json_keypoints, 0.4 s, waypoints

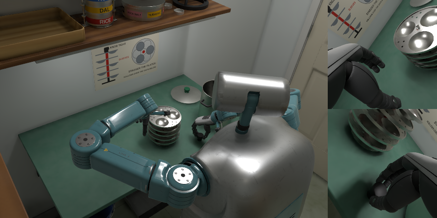R 438 -226 36, 0 0 -100, 94 33 0, 28, tips 15 25 124, 22 67 126, 4 68 125. L 511 79 193, 0 0 -100, -94 34 0, 70, tips 15 -5 124, 21 -89 126, 4 -89 125. Base. Camera -269 620 1042, 60 -51 -62, -61 -79 6
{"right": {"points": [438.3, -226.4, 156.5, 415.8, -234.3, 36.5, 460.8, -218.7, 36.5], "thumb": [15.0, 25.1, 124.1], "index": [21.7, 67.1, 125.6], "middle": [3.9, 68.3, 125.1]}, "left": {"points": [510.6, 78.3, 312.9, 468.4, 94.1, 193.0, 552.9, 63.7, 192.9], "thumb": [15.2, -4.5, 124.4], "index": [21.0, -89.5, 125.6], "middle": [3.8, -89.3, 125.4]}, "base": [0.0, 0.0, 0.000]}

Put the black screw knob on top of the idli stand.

{"right": {"points": [457.6, -157.7, 295.9, 442.2, -163.2, 175.9, 473.1, -152.4, 175.9], "thumb": [17.0, 43.0, 119.3], "index": [20.4, 53.9, 121.7], "middle": [4.0, 63.5, 123.3]}, "left": {"points": [510.6, 78.3, 312.0, 468.4, 94.1, 192.0, 552.8, 63.7, 191.9], "thumb": [15.3, -4.3, 124.4], "index": [21.0, -90.1, 125.5], "middle": [3.8, -88.8, 124.9]}, "base": [0.1, 0.2, 0.000]}
